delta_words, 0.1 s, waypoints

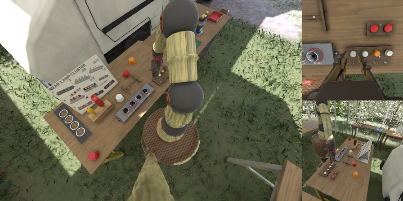R 49 809 593, 0 100 -1, 63 0 78, 36. Base. Camera 895, 0 92 39, 100 0 0

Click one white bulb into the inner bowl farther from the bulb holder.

R down 1 tipaway 0 B501500500
